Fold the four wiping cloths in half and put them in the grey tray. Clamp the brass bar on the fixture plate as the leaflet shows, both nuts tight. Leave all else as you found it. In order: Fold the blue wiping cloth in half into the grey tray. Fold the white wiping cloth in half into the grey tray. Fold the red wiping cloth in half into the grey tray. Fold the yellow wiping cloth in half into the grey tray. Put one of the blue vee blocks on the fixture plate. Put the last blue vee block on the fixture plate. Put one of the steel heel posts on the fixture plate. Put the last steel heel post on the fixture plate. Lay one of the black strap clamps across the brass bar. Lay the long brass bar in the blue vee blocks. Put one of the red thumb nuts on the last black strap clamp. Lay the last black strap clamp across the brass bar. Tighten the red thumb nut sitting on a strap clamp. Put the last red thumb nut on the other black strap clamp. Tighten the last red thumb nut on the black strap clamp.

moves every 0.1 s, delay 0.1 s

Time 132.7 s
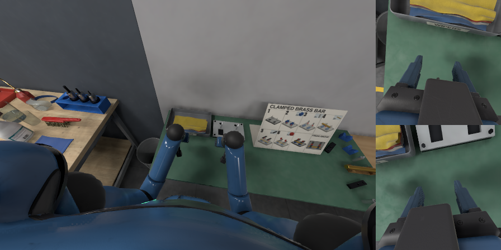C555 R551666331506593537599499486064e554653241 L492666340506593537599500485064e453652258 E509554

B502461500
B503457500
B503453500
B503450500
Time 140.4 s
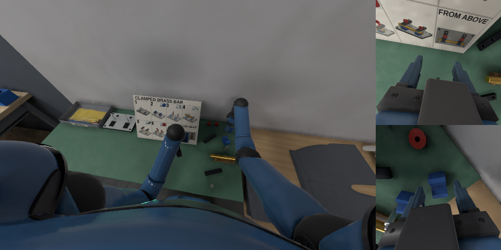C555 R576686375500600500569500572061e565628295 L492666340506593537599500485064e455652258 E509554

R500511500
R500508500
R500505500
R500503499
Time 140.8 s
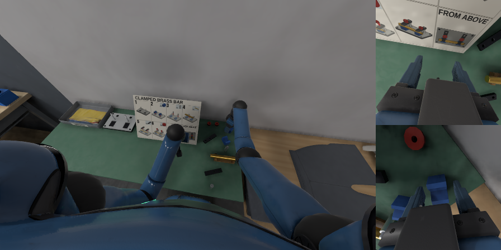C555 R576690375500600500569500572061e565628295 L492666340506593537599500485064e455652258 E509554

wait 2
R500499500500500500460
R500499500500500500460
R500500500500500500460
R500500500
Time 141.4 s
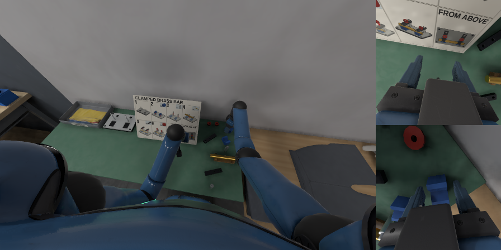C555 R576691374500600500569500572061e565628295 L492666340506593537599500485064e455652258 E509554

hold
R500499500500500500460
R500499500500500500460
R500499500500500500490
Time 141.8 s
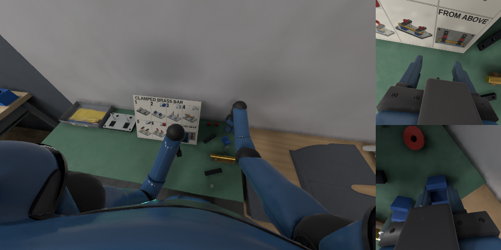C555 R576691374500600500569500572035e565628295 L492666340506593537599500485064e455652258 E509554

R500499500500500500490
R500499500500500500490
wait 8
R500495500 L501500500
R500491500 L503500499500500500497
R500485500 L506499499
R501480499 L509499499
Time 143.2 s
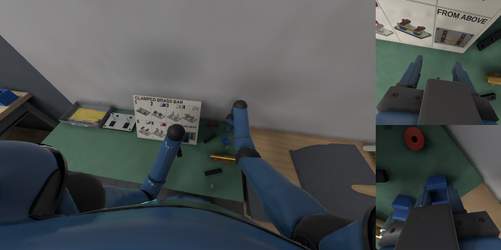C555 R576689374500600500569500572035e565628295 L493666339506593537599500485064e455652258 E509554

R504475496501502500500 L512499499
R509475492502504500500 L515500498499499500500
R516477487503507501500 L519500497498498500500
R522479483504510501500 L522499498498498499500
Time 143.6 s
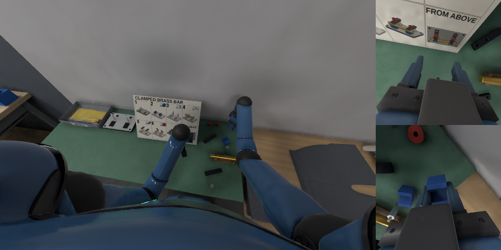C555 R579679372500600502572498569035e566630293 L499666339505593536599500486061e457652260 E509554

R528481479505513500500 L524499499498498499500
R531482476505514500500 L525500498497497499500
R532484474505514500500 L526500498497496499500
R531486472505514500500 L527500499497496499500
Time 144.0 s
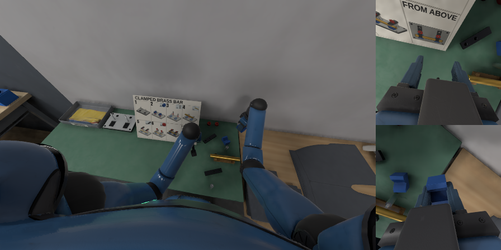C555 R591671363500600510584494553035e570636285 L509666339505595532600498491061e462651265 E509554

R529489470506514501500 L530500501496495499500
R528492469506514501500 L532499502495494499500
R528495467506513501500 L534499502495493499500
R527497466506512502500 L535500503495492498500
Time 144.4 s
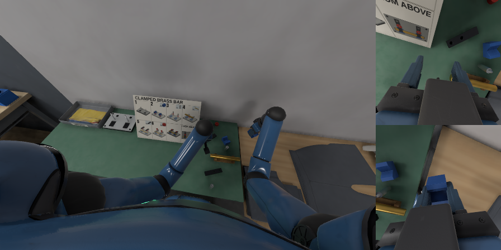C555 R604667350502598519594491533035e573642274 L523666339503596527600497499061e471648272 E509554

R525497466505512502500 L535500504495492498500
R524497467505511501500 L534500504495493499500
R520497473504509501500 L534501505495493499500
R515498479503508501500 L533502506494492499500
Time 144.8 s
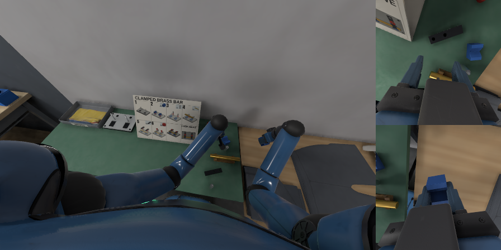C555 R615666335504596526598492516035e574646262 L538667341502598519599496511061e482642279 E509554

R509498487502505501500 L532503508494493499500
R505499493501502500500 L530504510494493499500
R502498498501501500500 L529505511494493499500
L529506511494493500500
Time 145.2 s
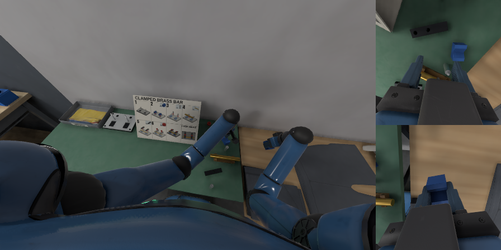C555 R619666330504596529599493509035e574648257 L552669345500600510597497523061e493633287 E509554

L527507510495494500500
L524508509495494499500
L518511507496495499500
L512514505498497500500
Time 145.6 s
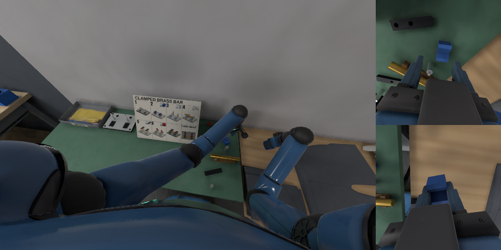C555 R619666330504596529599493509035e574648257 L564672349500600501594500533061e503620295 E509554

L506515503
L502514501500500499500
L500511500
L500507500
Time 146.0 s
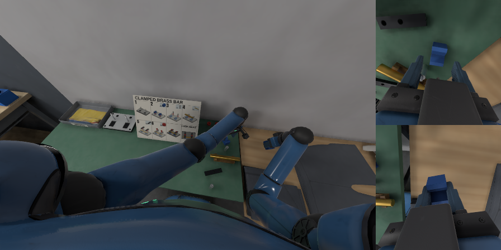C555 R619666330504596529599493509035e574648257 L566679350499600500594501535061e506614298 E509554

hold
hold
hold
L499500499
hold
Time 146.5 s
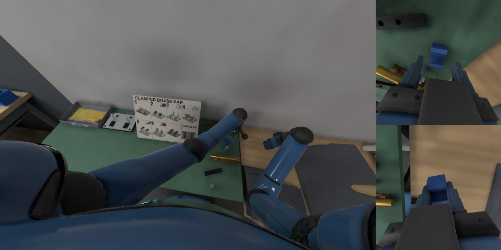C555 R619666330504596529599493509035e574648257 L566680351500600500594500535061e506613298 E509554

L499501500
L499504500
L499507500
L500510499
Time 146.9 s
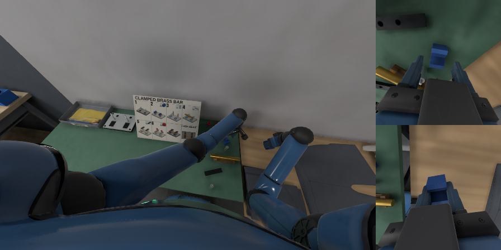C555 R619666330504596529599493509035e574648257 L566681351500600500594500534061e506613298 E509554

L500512499
L499513499500499500500
L499512500
L499511500
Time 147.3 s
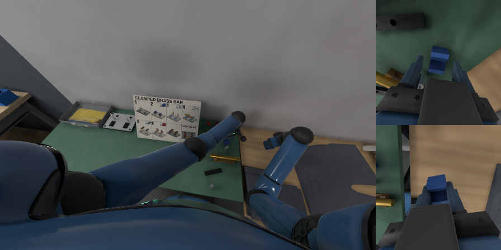C555 R619666330504596529599493509035e574648257 L566687350500600500594500535061e507612299 E509554

L499508500
L499505500
L500502500
hold
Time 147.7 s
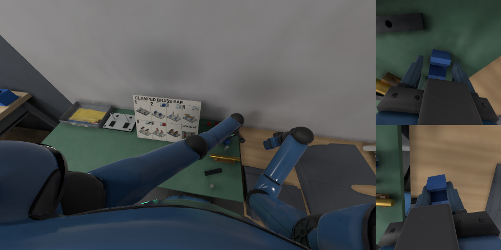C555 R619666330504596529599493509035e574648257 L566691350500600500594500535061e508610300 E509554

hold
L499499499500500500460
L499500499500500500460
L500500499500500500460
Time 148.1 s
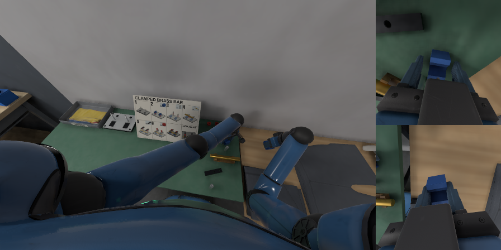C555 R619666330504596529599493509035e574648257 L566691350500600500594500535061e508610300 E509554

L500499500500500500460
L500499500500500500463
hold
hold
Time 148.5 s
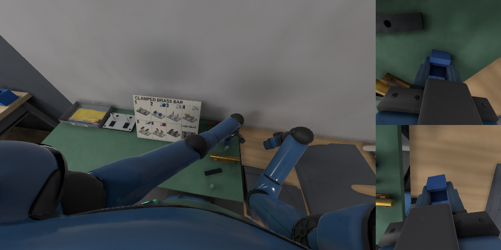C555 R619666330504596529599493509035e574648257 L566691350499600500594501535035e508609300 E509554

hold
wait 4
L499498500
hold
hold
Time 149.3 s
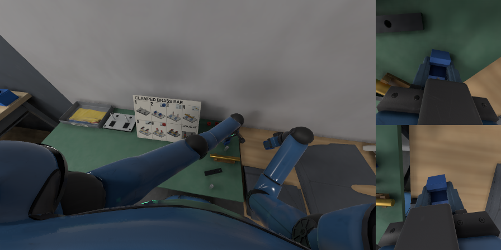C555 R619666330504596529599493509035e574648257 L566691350500600500594501535035e508609300 E509554

hold
L500495499
L500491499
L499486499
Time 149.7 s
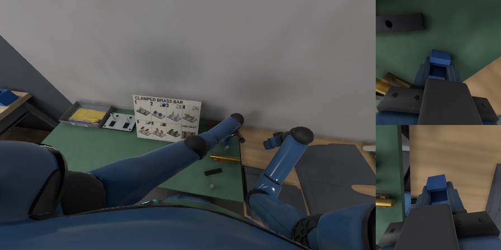C555 R619666330504596529599493509035e574648257 L566690350500600500594500535035e508610300 E509554

L499481500
L499476500
R499498499 L499473499
R496498498 L495473498501502500500
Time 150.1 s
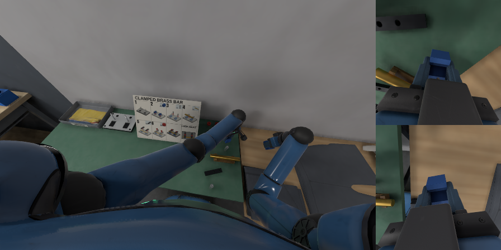C555 R619666330504596529599493509035e574648257 L566682350500600500594500535035e506614298 E509554

R492498497501501500500 L489476497503503500500
R487497496501503500500 L480479496505505499500
R482496495501503500500 L472482494506507499500
R477495495502504501500 L466485492508509500500
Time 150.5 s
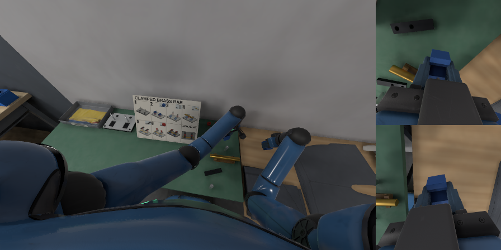C555 R615666329505595530600493506035e572649255 L559672349501600505596497529035e500622294 E509554

R473496495502504501500 L463486491509510500500
R471497495502504501500 L461489490508510501500
R468497496502504501500 L460492490508509501500
R465496498502504502500 L460495489507509501500
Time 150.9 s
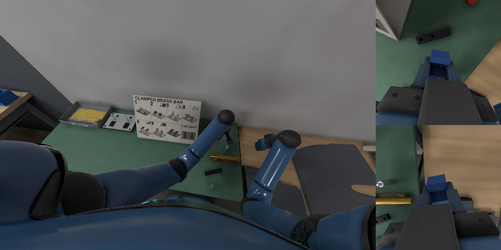C555 R604665328506595532600494500035e567651250 L543667345503598518599495515035e489636285 E509554

R464496499502504502500 L460497489507509501500
R463497499502504501500 L460499489507508502500
R461497499501504501500 L460499489506508502500
R461497500501504502500 L460499491506507502500
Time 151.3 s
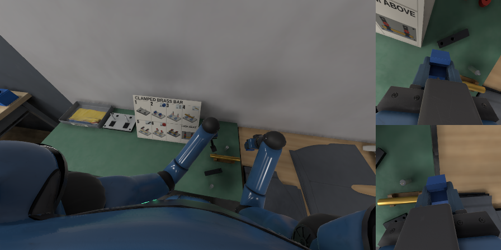C555 R588664327506594534600496493035e561652245 L526666340504596527600495501035e475645275 E509554

R461498501502503502500 L461499493505506501500
R461499502501503501500 L463499495504506501500
R460499502501503501500 L465499498503505502500
R459500503501502502500 L466499501501504502500
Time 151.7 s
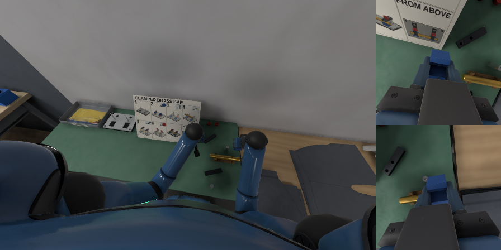C555 R570664328507593535599497488035e558653241 L509666338506594533600497491035e463650265 E509554

R459500504500501502500 L467499503500504501500
R464500504500501501500 L470499503500503501500
R469500503500501501500 L474499502501502502500
R478500502500501501500 L481498501501502501500
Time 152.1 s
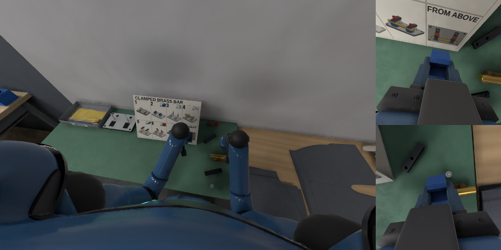C555 R554665330506593535599499485035e556653241 L496666339506594533599499486035e457652261 E509554

R486499501 L489498500
R494499500 L495499499
L499499499500500501500
R500498499 L500498500
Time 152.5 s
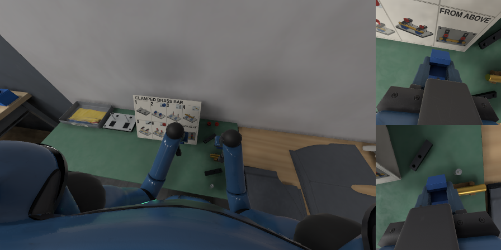C555 R548665330506594535599500485035e555652243 L491666339506594534599500484035e455652259 E509554

R500498499501501500500
hold
hold
hold
B500503500
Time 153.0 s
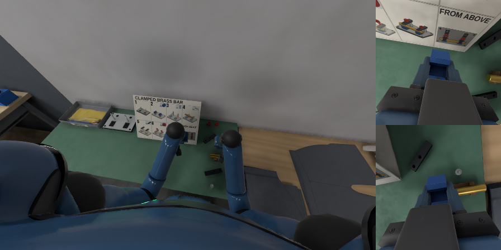C555 R548665330506593535599500484035e555652242 L491666339505594533599500484035e455652260 E509554

B500508500
B500514500
B500520500
B500526500
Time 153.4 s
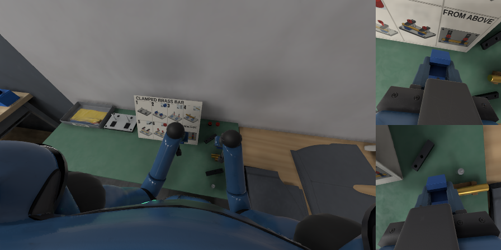C555 R548665330505593535599500484035e554652243 L491666339505594533599500484035e454652260 E509554

B500531499
B500535499
B500539500
B500544500
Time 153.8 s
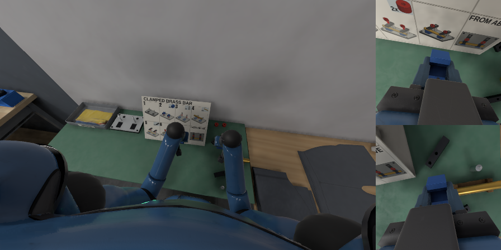C555 R548665330506593535599500484035e555652242 L491666339505594533599500484035e455652260 E509554

B501549499
B501552499
B500555499
B500558499
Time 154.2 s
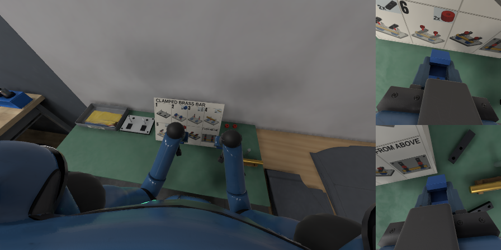C555 R548665330506593535599500484035e554652243 L491666339505594533599500484035e455652260 E509554

B500560500
B500561500
B500562499
B501563499
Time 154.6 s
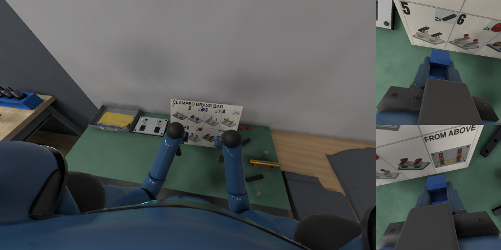C555 R548665330506593535599500484035e555652243 L491666339505594533599500484035e455652260 E509554

B501563499
B500563499
B500562499
B500560500
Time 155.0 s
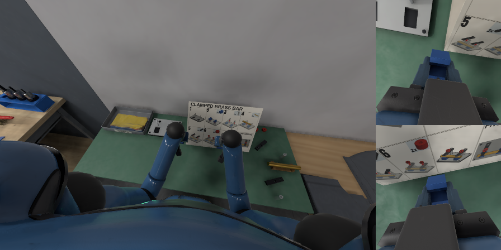C555 R548665330506593535599500484035e555652242 L491666339505594533599500484035e455652259 E509554

B500558500
B500556499
B501553499
B500549499
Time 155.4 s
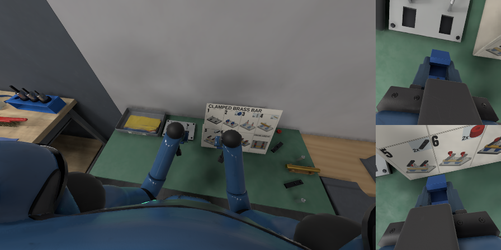C555 R548665330506593535599500484035e555652243 L491666339505594533599500484035e456652260 E509554

B500545499
B500540500
B500536500
B500531500
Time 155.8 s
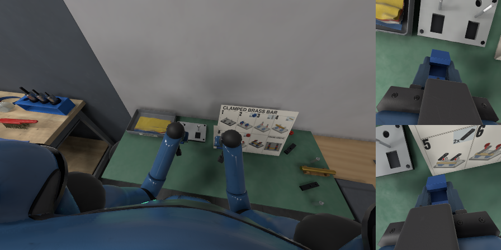C555 R549665330506593535599500484035e556652242 L491666339505594533599500484035e456652259 E509554

B500526499
B500520500
B500515500
B500510500
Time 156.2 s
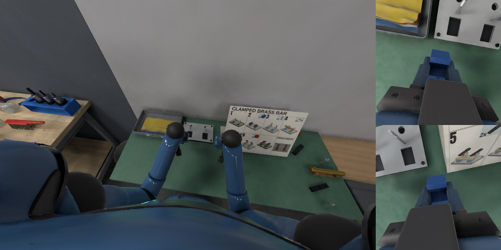C555 R549665330506593535599500484035e556652242 L491666339505594533599500484035e456652259 E509554

hold
hold
hold
hold
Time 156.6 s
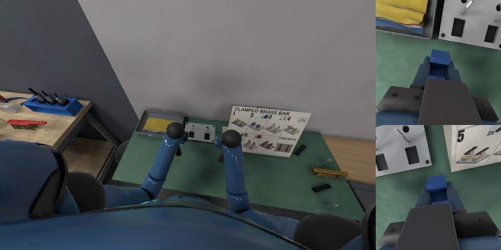C555 R548665330506593535599500484035e555652242 L491666339505594533599500484035e456652260 E509554

hold
hold
R497500503499500500500
R495502507497500500500
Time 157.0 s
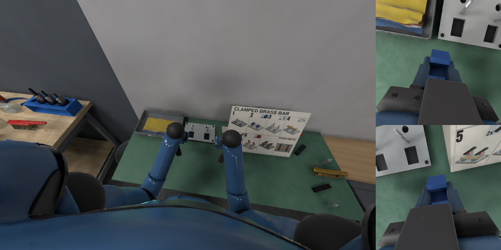C555 R548665330506593535599500484035e555652242 L491666339505594533599500484035e455652260 E509554

R492504513495500501500
R489507518493499502500
R485509523491499502500
R482510526489500502500
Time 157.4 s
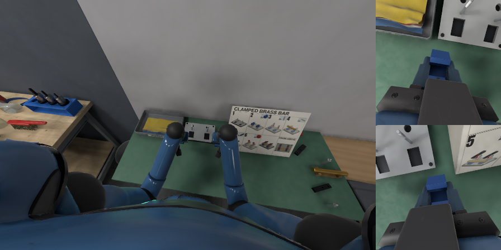C555 R545668336504596528599500484035e553651251 L491666339505594533599500484035e455652260 E509554

R482510527489500501500
R485509526490499501500
R488509524491499502500
R490509521493500502500
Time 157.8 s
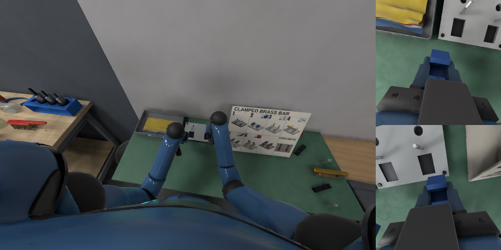C555 R538673348503599511599499485035e550646268 L491666339505594533599500484035e455652259 E509554

R493510518495500501500
R496510514496500501500
R498509511498500501500
R499509507499500500500
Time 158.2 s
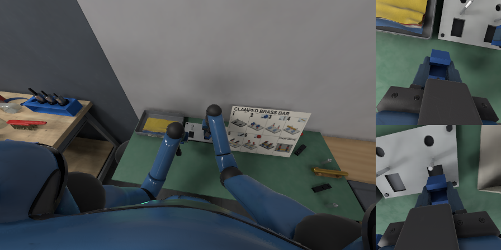C555 R534678356500600502599500485035e548640279 L491666339505594533599500484035e455652259 E509554

R499509503499500500500
R500507501
R500505500
R500503499
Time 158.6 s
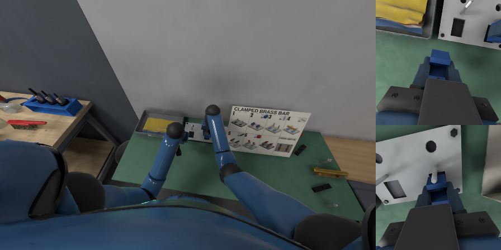C555 R534683358500600500599500485035e548639281 L491666339505594533599500484035e455652259 E509554

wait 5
R500498499
hold
hold
R500499499
R500500499
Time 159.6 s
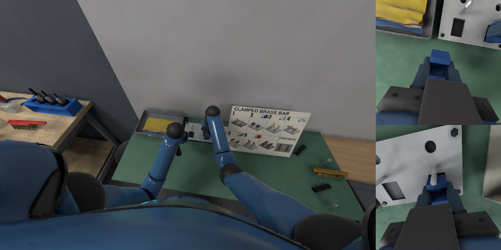C555 R534684358500600500599500485035e548639281 L491666339505594533599500484035e455652260 E509554

R500500499
R501501499
R501502499
R500502500
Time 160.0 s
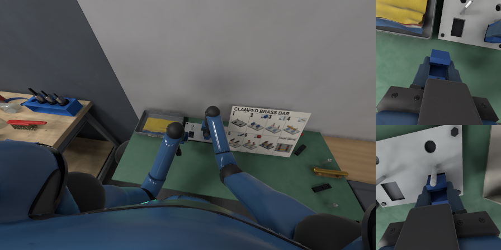C555 R534685358500600500599500485035e548639280 L491666339505594533599500484035e455652260 E509554

R500501500
R500501499
R500502499
R500502499
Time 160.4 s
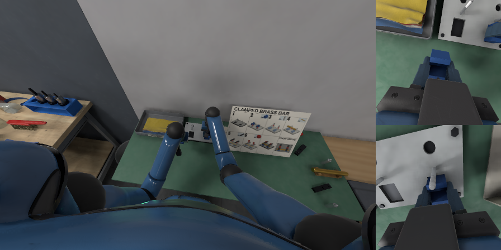C555 R534687358500600500599500485035e548639280 L491666339505594533599500484035e455652259 E509554

R500502500
R500502500
R500501499
R500502499
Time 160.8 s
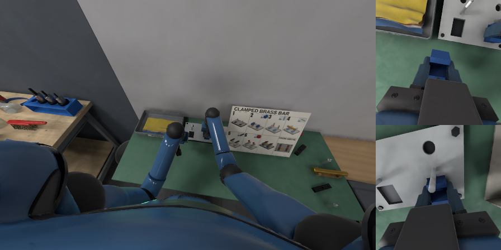C555 R534688358500600500599500485035e548639280 L491666339505594533599500484035e455652260 E509554

hold
hold
R500501499
R500500499500500500520
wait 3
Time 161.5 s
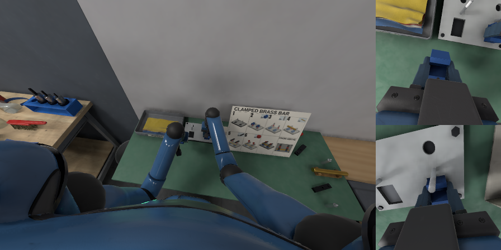C555 R534688358500600500599500485035e548639280 L491666339505594533599500484035e455652260 E509554

hold
hold
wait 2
R500496500
R500492500
